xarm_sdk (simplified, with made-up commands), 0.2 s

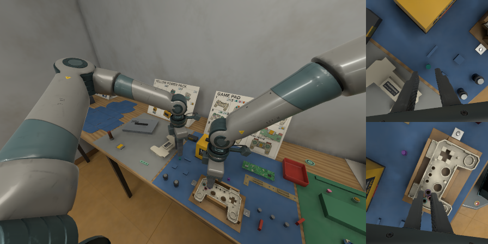R 435 36 61, 0 1 -100, -99 -13 0, 16. L 535 220 71, 0 1 -100, -77 -64 0, 36. Base. Camera 138 36 545, 77 31 -56, 38 -93 0
right.set_servo_cartesian([434.8, 35.6, 61.1, -179.9, 0.3, -82.8])
right.set_gripper_position(106)
left.set_servo_cartesian([535.4, 220.2, 71.3, 180.0, 0.4, -50.2])
left.set_gripper_position(241)
base.move(0.0, 0.0, 0.0)

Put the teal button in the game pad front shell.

right.set_servo_cartesian([450.9, -6.4, 88.7, -180.0, 0.3, -75.9])
left.set_servo_cartesian([535.2, 214.2, 65.3, 180.4, 0.3, -62.8])
left.set_gripper_position(159)
